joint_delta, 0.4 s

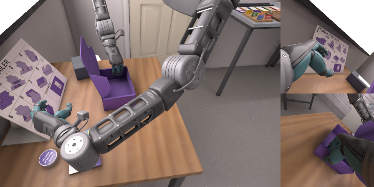R joints 86 22 -124 105 84 -21 -11, 360 50 770, -1 -1 -100, -6 100 -1, 3, tips 16 35 124, 20 54 126, 5 52 125, -13 49 122. L joints 37 28 -8 41 112 -78 -29, 629 298 875, -15 -93 -32, -95 23 -20, 60, tips 15 -10 124, 21 -84 126, 4 -84 126, -12 -85 121. Torso joints 327. Base. Camera 501 725 1275, -26 -67 -69, -94 34 2

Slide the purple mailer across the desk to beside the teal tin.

R464496557395630459361497t502532485i499480491m500494496r501495498 L500500500501500500501501t500500500i500500500m500500500r500500500 B500500500
